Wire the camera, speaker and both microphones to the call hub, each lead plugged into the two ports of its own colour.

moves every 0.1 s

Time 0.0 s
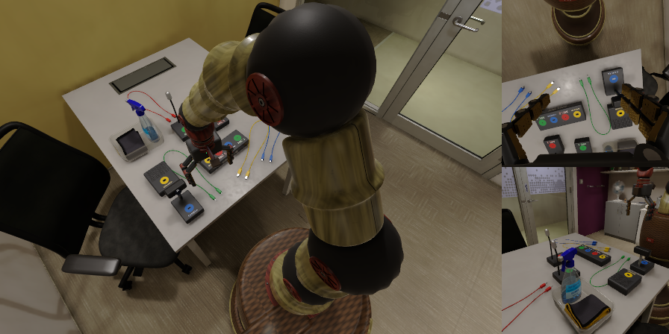C558 R469672357500600500415500447132e517531298 E469558

R501499500500500500460
R503500502500497500460
R505501505501493501460
R507505508501488501500
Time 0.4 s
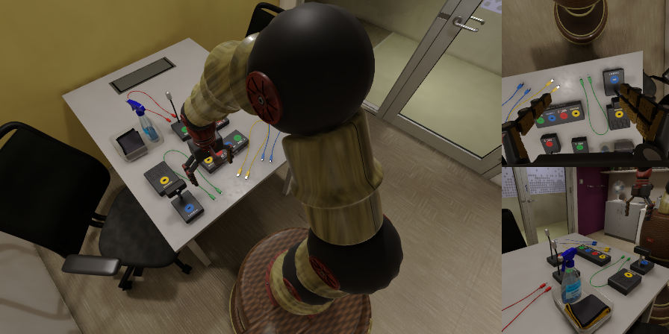C558 R470673358499600501420499441125e517531298 E469558

R508509510501482501460
R508513512501476501460
R509515513502473502460
R510517514502472503460
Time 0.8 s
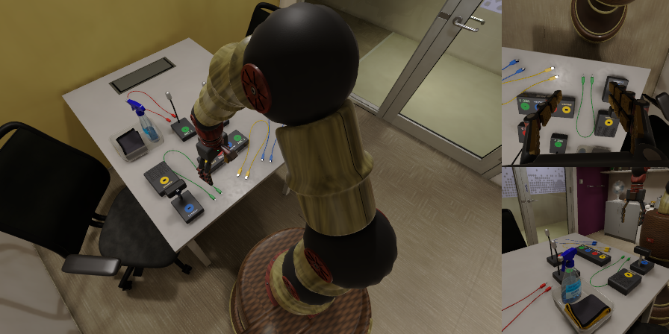C558 R473680364496600501446499416090e516533303 E469558

R511518515502472503460
R512520517502472502460
R512522518501471502460
R512523519501471503463
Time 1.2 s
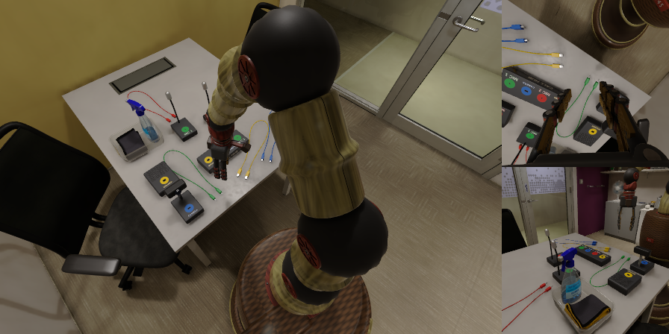C558 R477689372492600500485499401053e515538312 E469558

R512523520501471503500
R513522520501471503500
R513521521500471503500
R513521521500471503500
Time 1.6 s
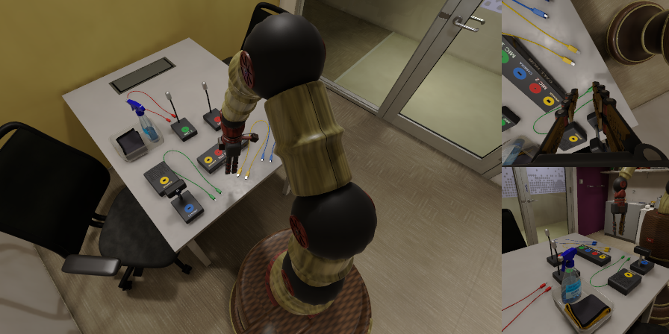C558 R482699381488599496528499404030e515545324 E469558

R513520521500471503500
R512518520500471502500
R511516519499471502500
R511514518499472502500
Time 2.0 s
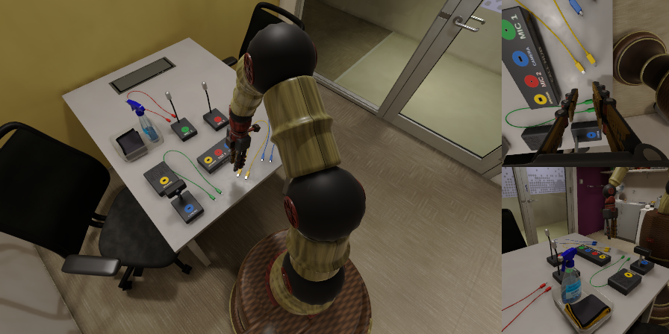C558 R486707388488599490562499421030e516554336 E469558

R510512517499472502500
R509510516499473502500
R507508514498476501500
R506508512499480501500
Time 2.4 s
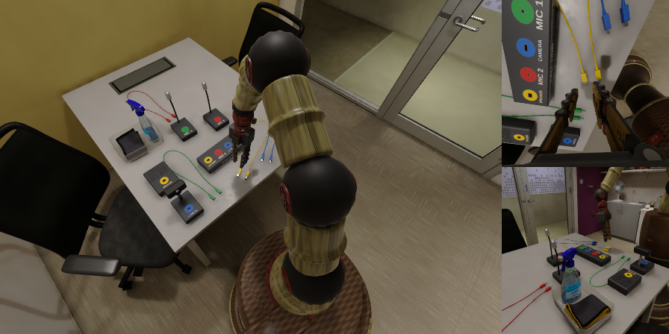C558 R490713396491598482589499454030e516562345 E469558

R506508511499484501500
R505508507500490500500
R502507503500496500500
R500504501
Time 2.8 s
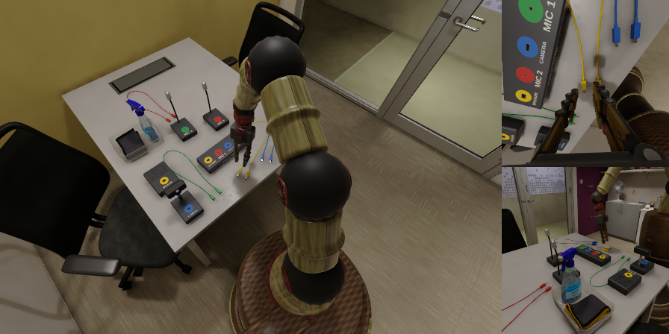C558 R492717399493598480594500466030e515567349 E469558

hold
hold
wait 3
R500497498
hold
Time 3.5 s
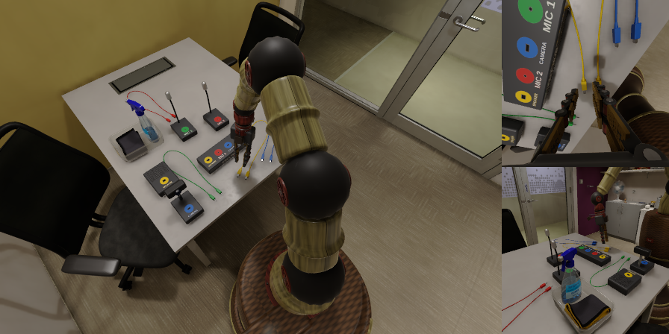C558 R492717399493598480594500466030e515567349 E469558

hold
hold
R500504498
R499510498
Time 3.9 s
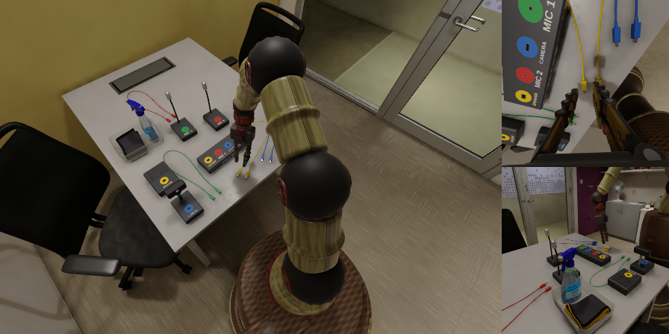C558 R492717399493598480594500466030e515567350 E469558

R498516497500499500500
R497520497501498500500
R497523497501498500500
R498522498
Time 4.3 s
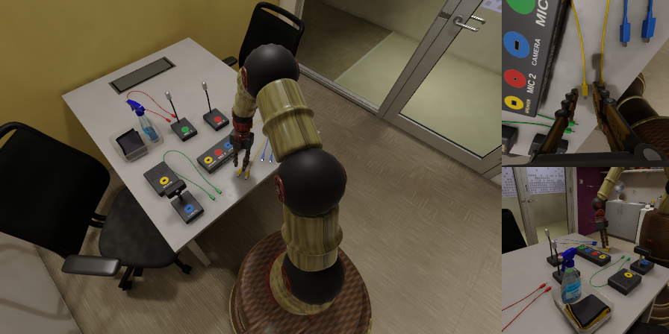C558 R490726398494598480595500468030e513573353 E469558

R500517499
R500511499
R500506499
R500504499
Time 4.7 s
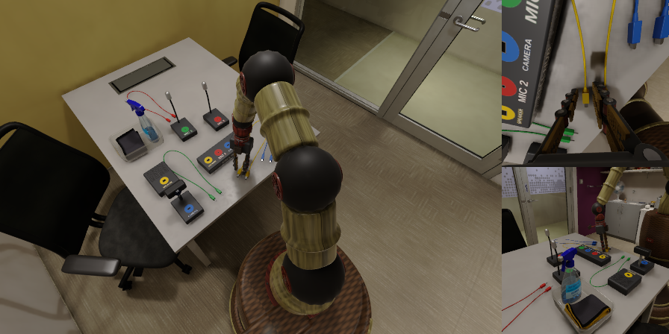C558 R490732398494598480595500468030e512577355 E469558

hold
hold
R501500499500500500471
hold
hold
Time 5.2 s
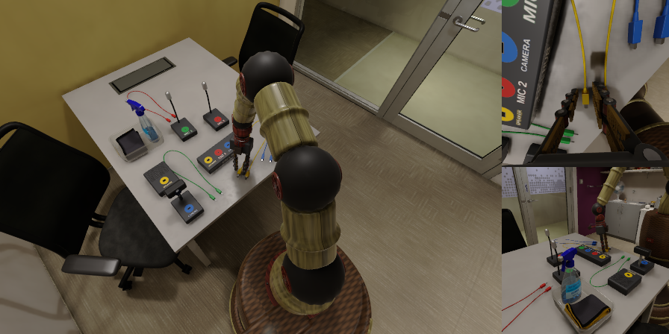C558 R490733398494598480595499468029e512578356 E469558

R500500499
hold
hold
hold
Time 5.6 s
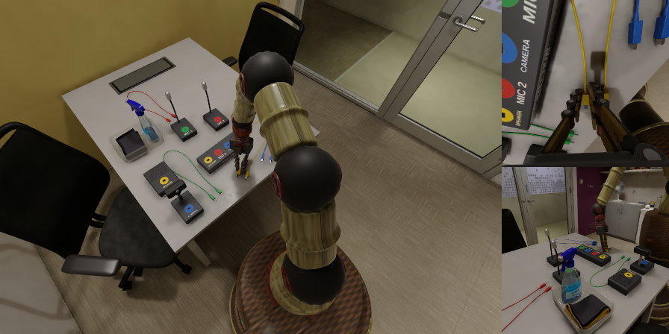C558 R490733398494598480595499468014e512578356 E469558

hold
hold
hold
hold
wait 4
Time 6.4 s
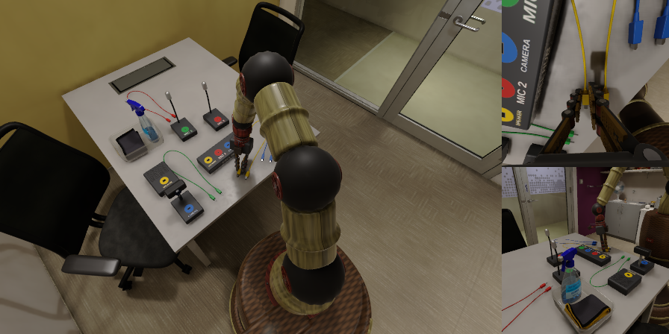C558 R490733398494598480595500468013e512578355 E469558

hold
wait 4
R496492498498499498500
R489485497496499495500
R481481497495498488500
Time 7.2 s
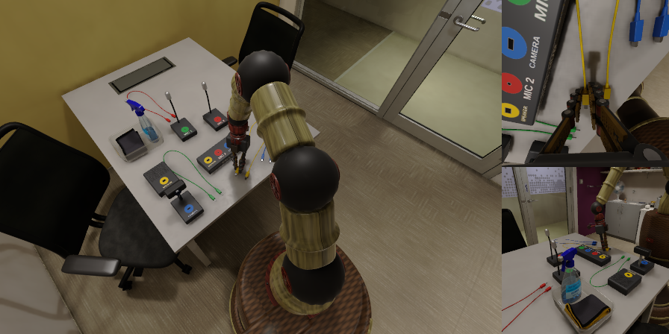C558 R487729398499597477595494469014e510577354 E469558

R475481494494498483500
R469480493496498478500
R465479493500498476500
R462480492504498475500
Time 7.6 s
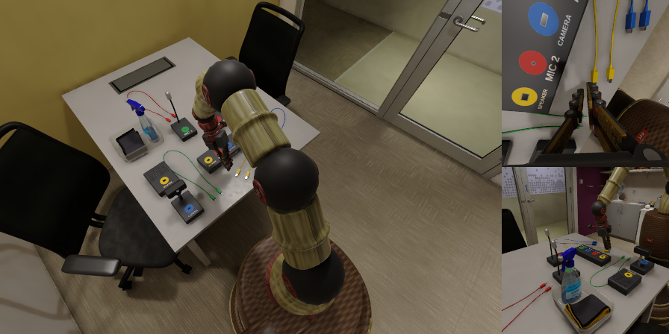C558 R474721395530592474589463472002e493580352 E469558

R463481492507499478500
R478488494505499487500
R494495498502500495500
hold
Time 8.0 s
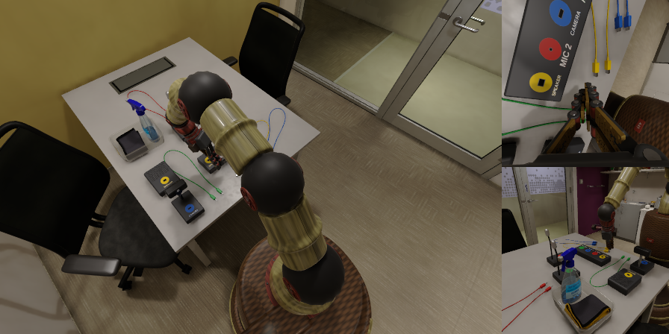C558 R467718393546587480581450470000e482583347 E469558

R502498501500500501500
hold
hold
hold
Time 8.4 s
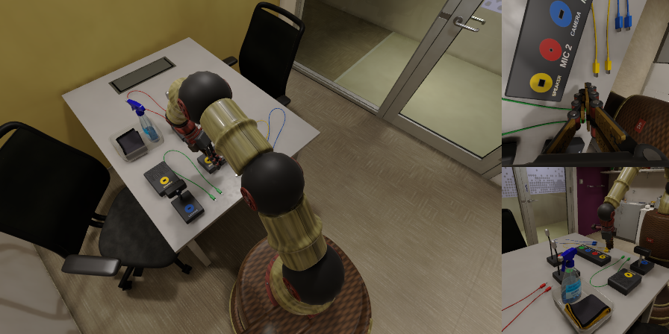C558 R466718393545587480582451470000e481583347 E469558

hold
R505498500500500504529
R510498501500501508500
R516498502501502513500
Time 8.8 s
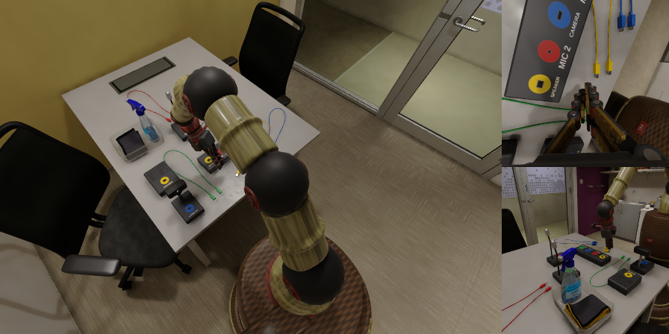C558 R469718393538590480585457469000e484580347 E469558

R522500503501502517500
R527501504501502519500
R531501505501502520500
R529500505500502518500
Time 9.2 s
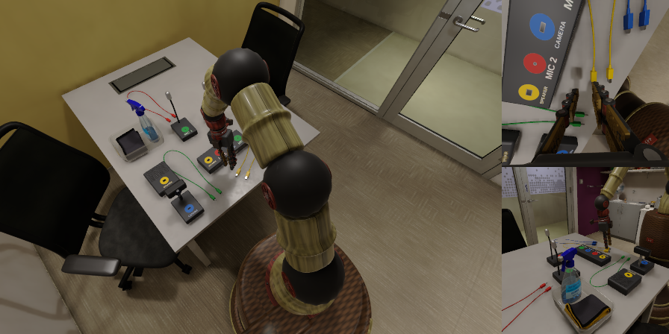C558 R480719396511597480593483466029e499571348 E469558

R526499504500502516500
R520499503501502512500
R516499502501501509500
R511499501500500506500
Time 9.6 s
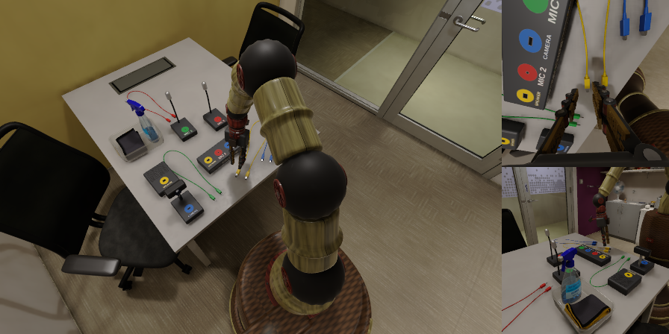C558 R487719398494598481593499464029e511568349 E469558

R508500500500500503500
hold
hold
hold
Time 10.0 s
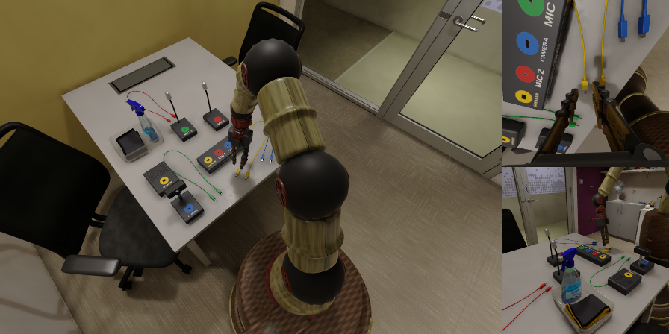C558 R489719398492598481593500464029e514568350 E469558

R500505499
R500512500
R500521500
R500524500500501500500
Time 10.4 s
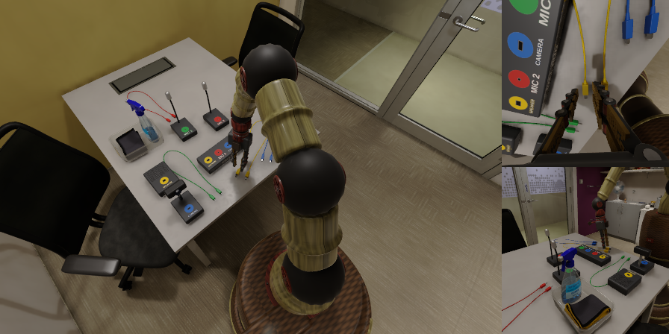C558 R489726398493598480593500464029e513572352 E469558

R500521500
R500514499
R500508499
R501504499
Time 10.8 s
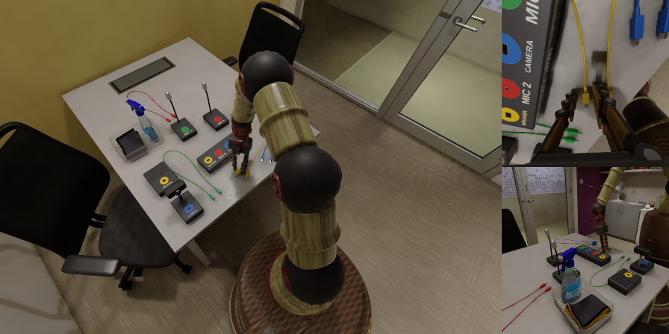C558 R489733398492598480593500464029e512577355 E469558

hold
hold
R500500499500500500471
R500501499
hold
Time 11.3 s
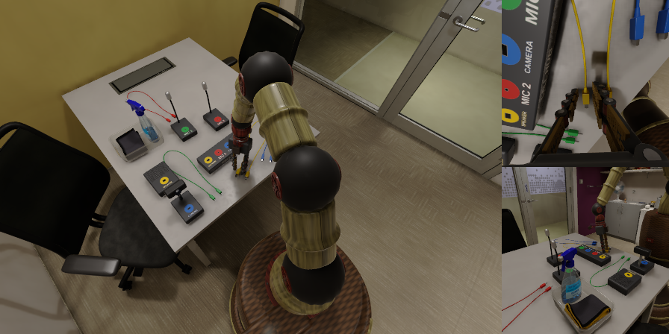C558 R489733398493598481593500463029e512578356 E469558

hold
hold
hold
hold
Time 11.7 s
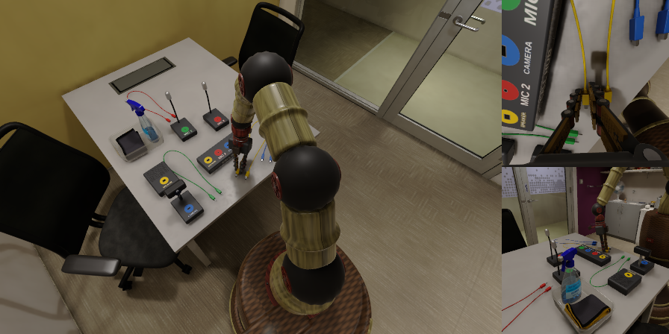C558 R489733398493598480593499463014e511578356 E469558

hold
hold
hold
hold
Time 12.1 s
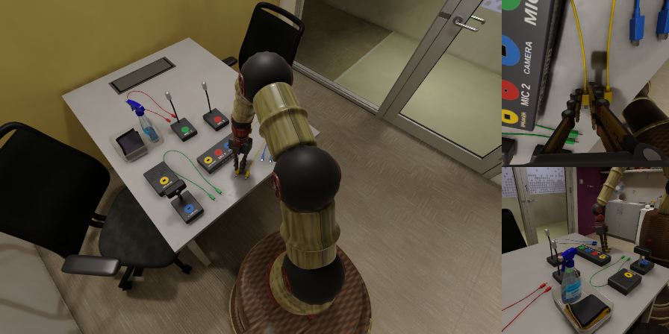C558 R489733398493598481593500464013e511578356 E469558

R495491497499499500500
R489482495498499498500
R479476492496498492500
R469476487494497486500
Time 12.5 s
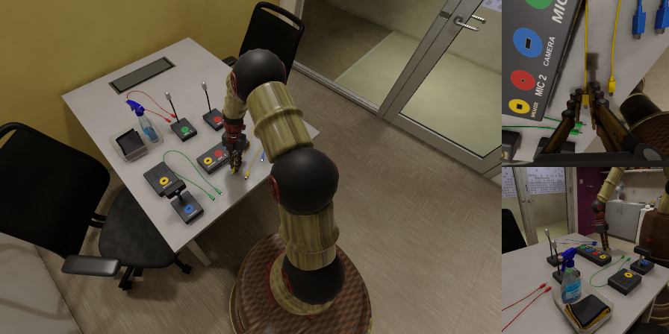C558 R482726396500597477594492466013e507575353 E469558

R461477485494497480500
R458478485496497477500
R456480486500498477500
R455481486505498478500
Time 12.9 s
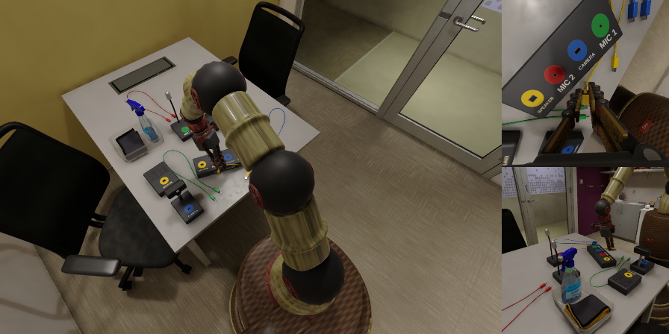C558 R466719391532591475587461470013e488579348 E469558

R454480486509498478500
R453480488512498478500
R452482489516498479500
R452483488519497481500
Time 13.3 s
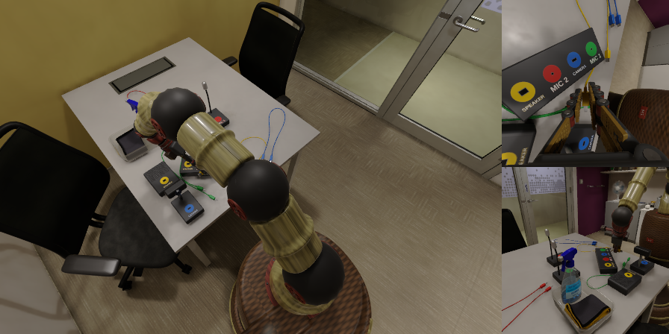C558 R448712385560579492572442462013e468587339 E469558

R451483488522497483500
R452484488525497484500
R454487489528496486500
R456490490530496489500
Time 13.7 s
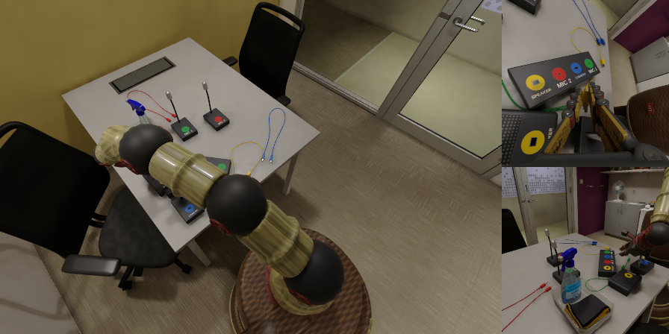C558 R430709380576561521561444444013e451599326 E469558

R458490491532495492500
R462492491532494495500
R467495492532494497500
R469496494532493499500
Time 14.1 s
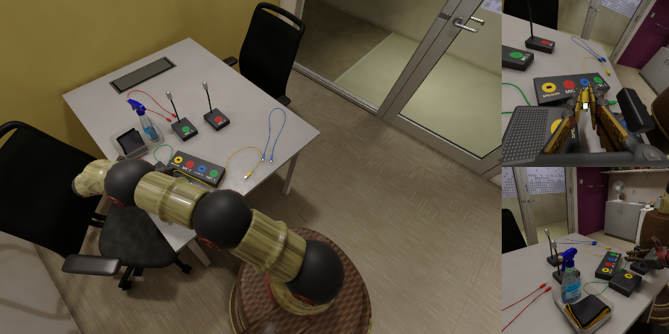C558 R416708377578540548561469427013e440613314 E469558

R471498495530493501500
R475500496526493502500
R479502497521494502500
R482504498516495502500
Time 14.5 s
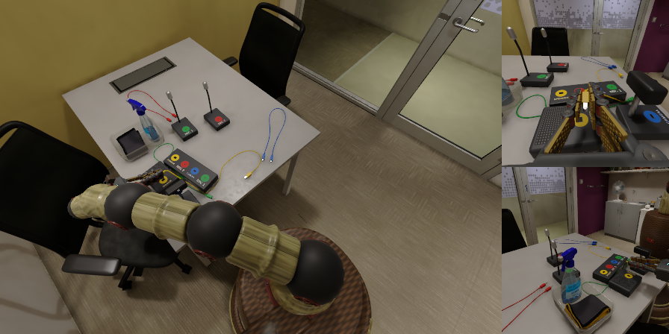C558 R407710375574522564566495425013e435628306 E469558

R487505499509496502500
R492503500504497501500
R496499500
hold
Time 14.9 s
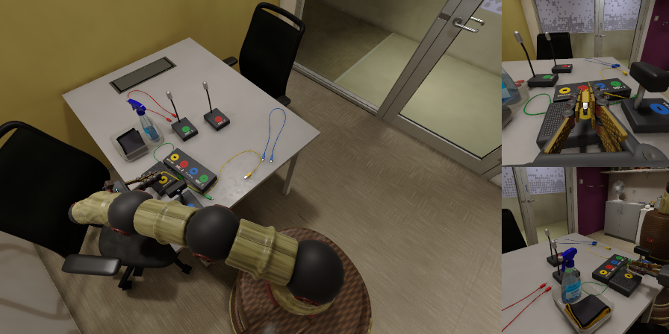C558 R404713375572520566568499426013e435634305 E469558

hold
R503492502499502503500
R509489504497505505500
R516485507495510508500
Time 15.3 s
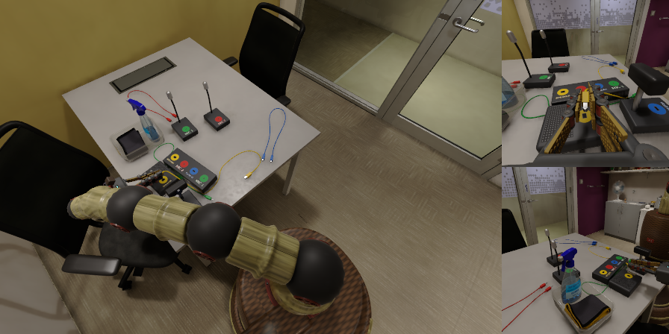C558 R406711375574524563565500424013e435631306 E469558

R523483508493513511500
R528482508492517514500
R531482507492520515500
R531483506493521515500
